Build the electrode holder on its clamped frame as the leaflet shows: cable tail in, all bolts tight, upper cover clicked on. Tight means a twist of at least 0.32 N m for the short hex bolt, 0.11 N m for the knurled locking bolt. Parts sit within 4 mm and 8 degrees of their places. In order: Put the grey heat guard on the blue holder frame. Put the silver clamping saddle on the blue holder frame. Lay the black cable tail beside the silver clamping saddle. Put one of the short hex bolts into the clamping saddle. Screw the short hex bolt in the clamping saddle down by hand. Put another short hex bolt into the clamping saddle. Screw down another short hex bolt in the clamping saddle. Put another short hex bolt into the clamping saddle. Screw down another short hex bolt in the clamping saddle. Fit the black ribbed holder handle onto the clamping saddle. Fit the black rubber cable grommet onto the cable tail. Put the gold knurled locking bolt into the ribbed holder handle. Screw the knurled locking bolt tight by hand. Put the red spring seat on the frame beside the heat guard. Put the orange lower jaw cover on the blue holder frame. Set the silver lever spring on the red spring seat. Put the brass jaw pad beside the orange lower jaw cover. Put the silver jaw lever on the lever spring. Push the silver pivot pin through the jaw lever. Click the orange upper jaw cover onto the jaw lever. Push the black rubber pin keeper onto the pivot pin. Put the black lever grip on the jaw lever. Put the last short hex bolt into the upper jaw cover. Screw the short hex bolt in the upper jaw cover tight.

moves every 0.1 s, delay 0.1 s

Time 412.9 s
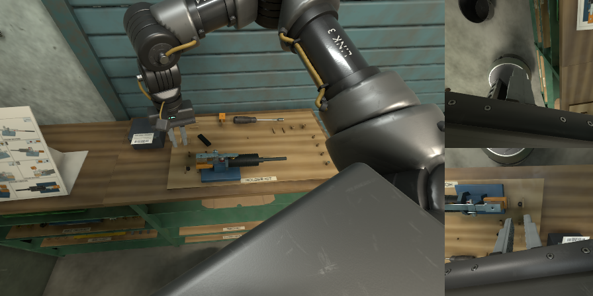C552 R468608337503600492404501472018e524519352 L375604270500600500537500593000e352520215 E470552

hold
hold
hold
hold
R504504509503501500500
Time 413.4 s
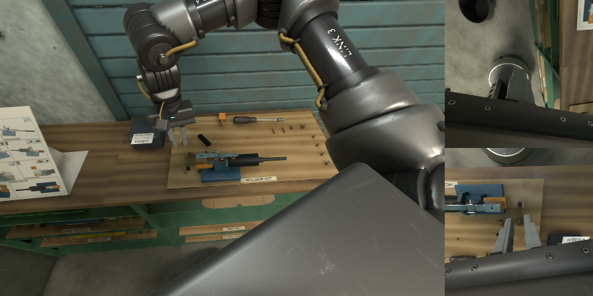C552 R468608337503600492404501472018e524519352 L375604270500600500537500593000e352520215 E470552

R510508520506502501500
R518514535511504502500
R523519546514506503522
R527522554517507503500
R528523557518507502500
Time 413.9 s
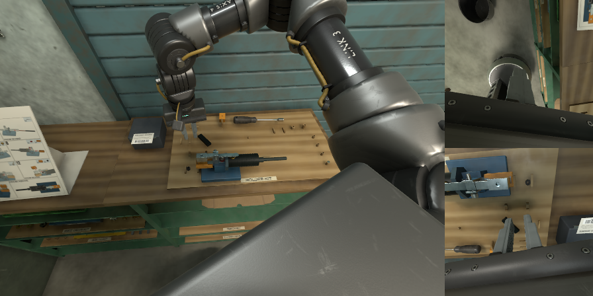C552 R475614352500600507402502478018e530521354 L375604270500600500537500593000e352520215 E470552

R529523559519507502500e522513509
R529523560519507503500e521514508
R529522559519507503500
R530522558519508503500
R529521556518507503500
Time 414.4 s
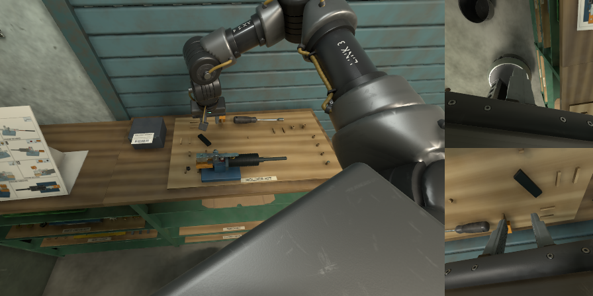C552 R491626384499592540400503493040e542530360 L375604270500600500537500593000e352519215 E470552

R526519551517506503500e521529508
R519514539513505502500e517526506
R514509527509504501500
R507504514505502501500
hold
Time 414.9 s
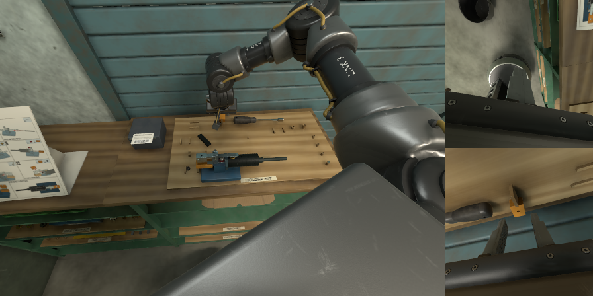C552 R500633401501583556400501501040e549540362 L375604270500600500537500593000e352520215 E470552

hold
hold
hold
R500509506
R499518512e500518502
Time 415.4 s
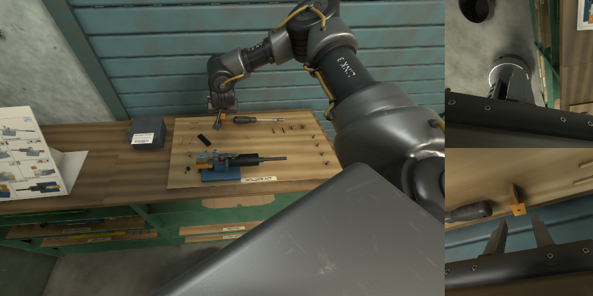C552 R500633402501582557400500501040e550540362 L375604270500600500537500593000e352520215 E470552

R500525516e502527503
R500524517501500500500
R501519514
R500513508
R500505504
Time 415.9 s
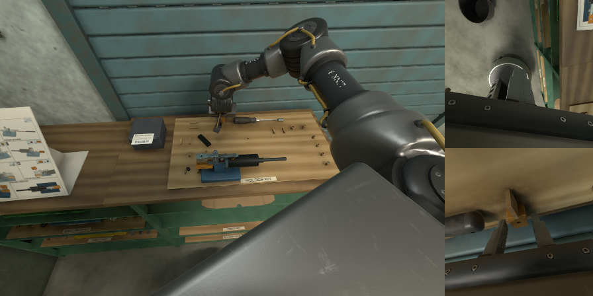C552 R500644409501582558400500501040e549550363 L375605270500600500537500593000e352520215 E470552

hold
hold
hold
R500500500500500500460
hold
hold
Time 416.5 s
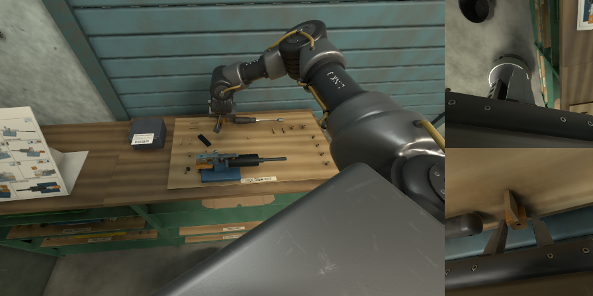C552 R500645410501582558400500501035e549552363 L375605270500600500537500593000e352520215 E470552

hold
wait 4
R500490499
R500480499
R500477500
R500481499499501500500
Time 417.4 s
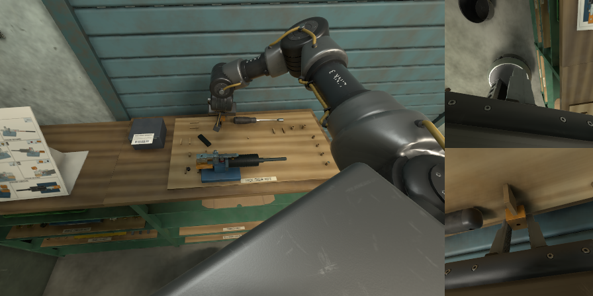C552 R500641409501582558400500501026e550549363 L375605270500600500537500593000e352520215 E470552

R499484493499504500500
R497484484498510501500
R493484467497519501500e471487496
R490481453495528502500e453478492
R487478441494535501500e439466485
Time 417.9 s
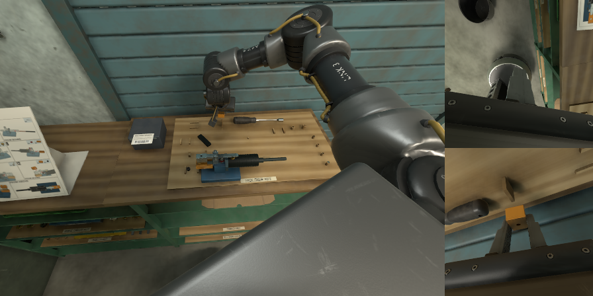C552 R499633403506583555401499514026e546544362 L375605270500600500537500593000e352520215 E470552

R487476437494538501500e435456477
R488477435495539500500e436455470
R488477436496539499500e441458465
R488477436499538497500e443462459
R488476436501538496500e446466455
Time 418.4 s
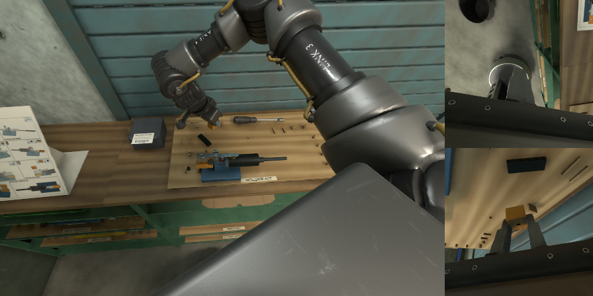C552 R493621373533587536428499569026e517524351 L375605270500600500537500593000e352520216 E470552

R487475435502538494500e452472455
R487476437502537494500e462480461
R489482446502532495500e472489470
R492489459501524496500e481493478
R496499476500514497500e488500488
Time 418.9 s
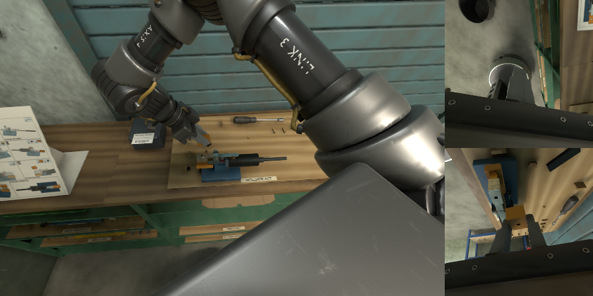C552 R487610343555583512480499598026e496512332 L375605270500600500537500593000e352520216 E470552

R498507490499506499500e493506497
R499515498e496512504
R500518500e496513505
R500513500
hold
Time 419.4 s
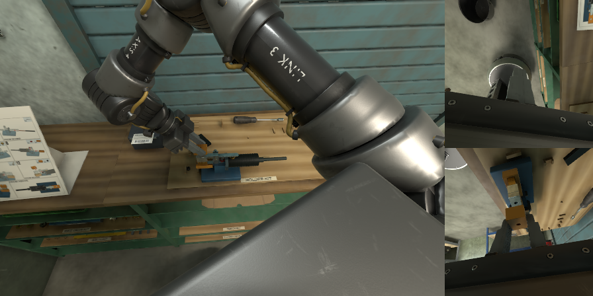C552 R485614337558581504493500600026e492515330 L375604270500600500537500593000e352520215 E470552

R500500500
hold
hold
R501505500500501500500
R501509500
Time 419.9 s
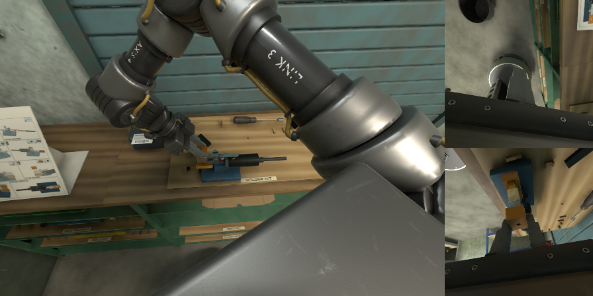C552 R485615337558582504493500600026e492516330 L375605270500600500537500593000e352520216 E470552

R501508500
R500503500
hold
hold
hold
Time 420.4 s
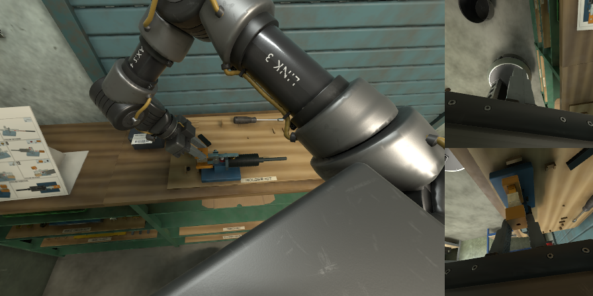C552 R485618337558582504494500600026e492518331 L375605270500600500537500593000e352520215 E470552

hold
R500501500
R500503500
R500504500
R500505500
R500505500
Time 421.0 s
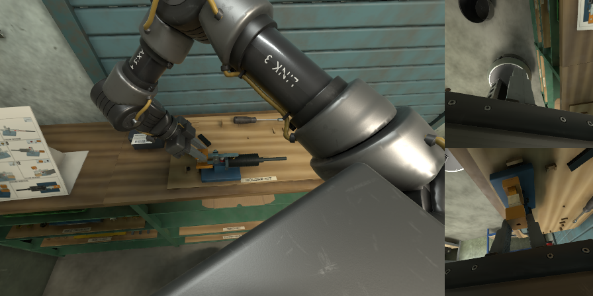C552 R485619337558581504494500600026e491519331 L375605270500600500537500593000e352520215 E470552

R500505500
R500504500
R501505500
R501505500
R501504500
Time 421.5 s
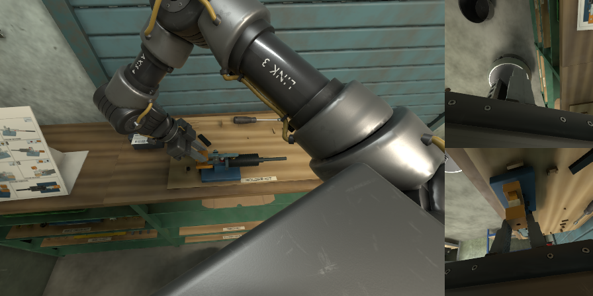C552 R485622337558582504494500600026e491520332 L375605270500600500537500593000e352520215 E470552

hold
hold
R500502500
R500503500
R500504500
R500505500
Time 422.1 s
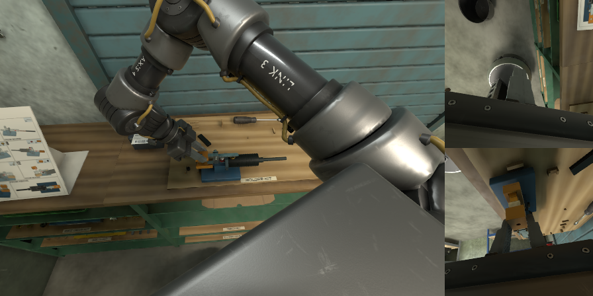C552 R485622337558581504494500600026e490521332 L375605270500600500537500593000e352520216 E470552

R500506500
R500507500
R500508500
R501509500
R501510500
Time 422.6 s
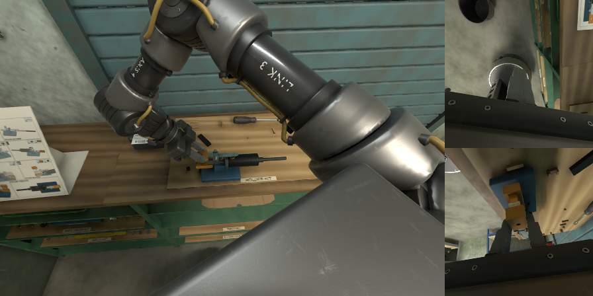C552 R485623337558581504494499600026e490522332 L375605270500600500537500593000e352520216 E470552

R501511500
R501512500
R500501501
hold
hold
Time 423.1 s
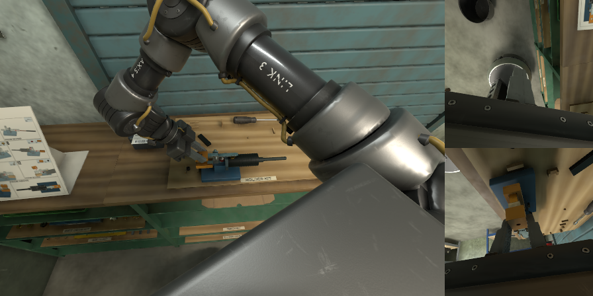C552 R485622337558581504494500600026e490522332 L375605270500600500537500593000e352520215 E470552

hold
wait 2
R501501500500500500500
hold
hold
R500500500
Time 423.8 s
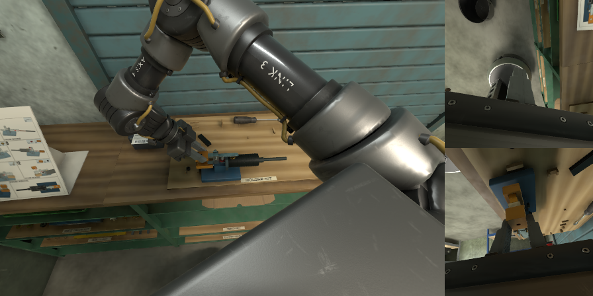C552 R485622337558581504494500600026e490522332 L375605270500600500537500593000e352520216 E470552

hold
hold
R500500500500500500510
R500500500500500500506
hold
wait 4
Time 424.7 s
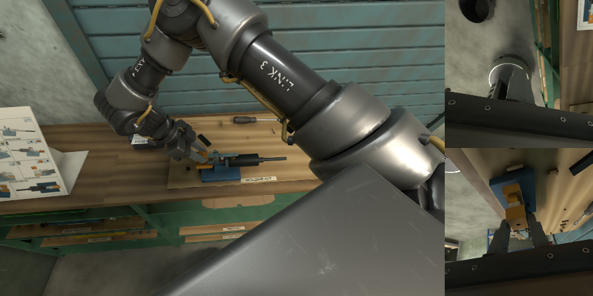C552 R485623337558581504494500600032e490522332 L375605270500600500537500593000e352520215 E470552

hold
R501500500
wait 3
R494492499
R488484499
R487479499
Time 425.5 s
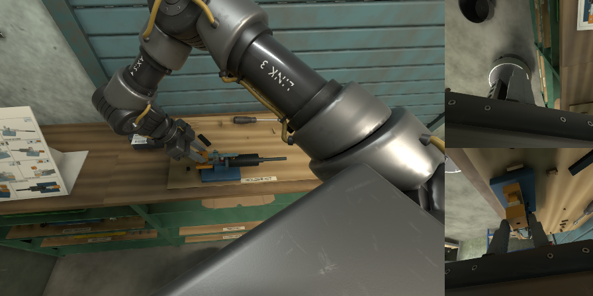C552 R484621337558581504494500600032e490521331 L375605270500600500537500593000e352520215 E470552

R491480499
R499483502500500502500
R507486506500500505500
R522490516499500512500
R534491524499500518500e573473541
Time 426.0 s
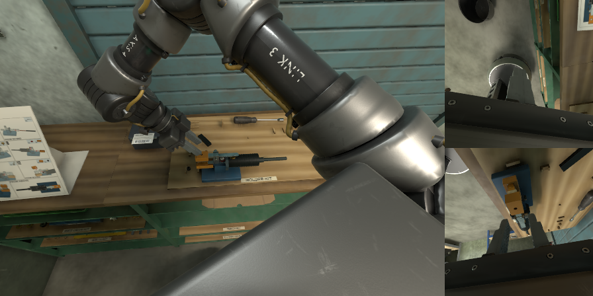C552 R483612338555584504494499600032e492514330 L375605270500600500537500593000e352520216 E470552

R543490531498500524500e597472545
R546489533498500527500
R546489532497500527500e622498536
R542490529498500524500e618516527
R533491523499501519500e595521515
